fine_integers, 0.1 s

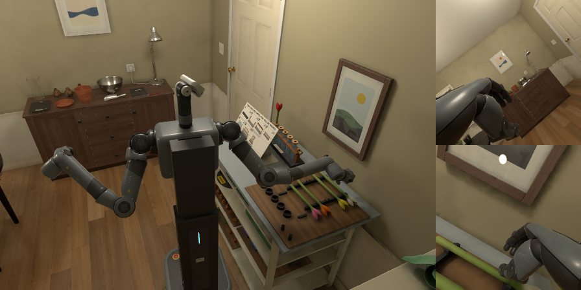R -104 -846 104, 24 -21 -95, 13 -96 24, 27, tips 17 25 123, 26 69 125, 6 69 125, -13 40 67. L 214 580 294, 58 -1 -82, -82 1 -58, 45, tips 17 -16 123, 26 -77 124, 6 -77 124, -13 -41 67. Base. Camera -1116 154 1186, 80 -21 -56, -25 -97 0
-10354,-84552,10391,28830,2329,3342,2742,1658,2491,12339,2551,6879,12464,560,6887,12453,-1310,4026,6679,21443,58014,29433,-18616,18779,-6005,4506,1679,-1567,12346,2631,-7716,12437,560,-7730,12391,-1315,-4068,6654,0,0,0

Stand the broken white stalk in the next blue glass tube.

-10397,-84465,7879,28824,2324,3311,2751,1655,2569,12339,2542,6885,12462,560,6891,12450,-1319,4054,6681,21425,58047,29416,-18620,18776,-6006,4508,1713,-1547,12351,2642,-7685,12435,560,-7660,12381,-1332,-4066,6663,0,-1,0
